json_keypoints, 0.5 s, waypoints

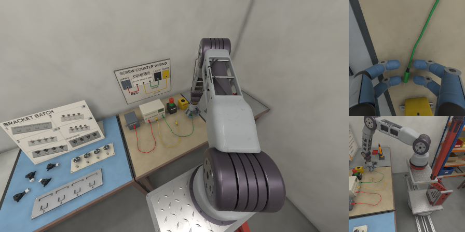R 717 -288 11, 0 0 -100, 9 100 0, 25, tips 19 -20 131, 18 20 131, -18 20 131, -18 -20 131. Base. Head -27 49. Camera 188 155 772, 59 -30 -75, -45 -89 0
{"arm": {"points": [717.5, -287.9, 131.4, 715.1, -310.0, 11.4, 719.1, -265.6, 11.4], "thumb": [18.7, -20.4, 130.9], "index": [18.4, 20.1, 130.8], "middle": [-18.4, 20.2, 130.8], "ring": [-18.4, -20.2, 130.7]}, "base": [0.0, 0.0, 0.000], "head": [-0.469, 0.852]}

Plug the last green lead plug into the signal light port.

{"arm": {"points": [717.7, -288.0, 119.4, 710.5, -309.2, -0.6, 724.1, -266.5, -0.6], "thumb": [18.7, -20.7, 130.2], "index": [18.4, 20.7, 131.0], "middle": [-18.4, 20.7, 130.8], "ring": [-18.4, -20.6, 130.8]}, "base": [0.0, 0.1, 0.000]}
